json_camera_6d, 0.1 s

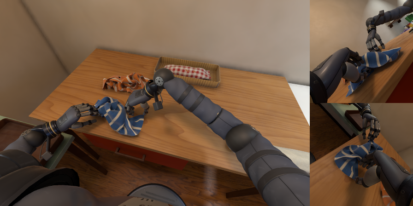R -75 45 612, 0 62 79, -100 -2 1, 40, tips 15 20 124, 21 74 125, 4 75 125, -12 75 122, -27 77 110. L -266 65 596, 64 2 77, -50 77 39, 28, tips 15 -25 125, 21 -68 125, 4 -68 125, -12 -69 122, -28 -71 109. Base. Head 15 52. Camera 1408, 0 -62 -79
{"right": {"position": [-0.075, 0.045, 0.612], "rotation": [-0.019, 0.785, -0.619, -1.000, -0.018, 0.008], "gripper": 0.040, "thumb": [0.015, 0.020, 0.124], "index": [0.021, 0.074, 0.125], "middle": [0.004, 0.075, 0.125], "ring": [-0.012, 0.075, 0.122], "little": [-0.027, 0.077, 0.110]}, "left": {"position": [-0.266, 0.065, 0.596], "rotation": [0.584, 0.637, -0.504, -0.500, 0.771, 0.394], "gripper": 0.028, "thumb": [0.015, -0.025, 0.125], "index": [0.021, -0.068, 0.125], "middle": [0.004, -0.068, 0.125], "ring": [-0.012, -0.069, 0.122], "little": [-0.028, -0.071, 0.109]}, "base": [0.000, 0.000, 0.000], "head": [0.261, 0.907]}

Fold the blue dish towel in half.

{"right": {"position": [-0.075, 0.047, 0.615], "rotation": [-0.020, 0.785, -0.619, -1.000, -0.018, 0.008], "gripper": 0.039, "thumb": [0.015, 0.019, 0.124], "index": [0.021, 0.075, 0.126], "middle": [0.004, 0.074, 0.125], "ring": [-0.012, 0.076, 0.122], "little": [-0.027, 0.077, 0.110]}, "left": {"position": [-0.265, 0.064, 0.597], "rotation": [0.584, 0.638, -0.503, -0.493, 0.770, 0.404], "gripper": 0.027, "thumb": [0.015, -0.025, 0.124], "index": [0.021, -0.068, 0.125], "middle": [0.004, -0.067, 0.125], "ring": [-0.012, -0.069, 0.122], "little": [-0.028, -0.071, 0.109]}, "base": [0.000, 0.000, 0.000], "head": [0.260, 0.908]}
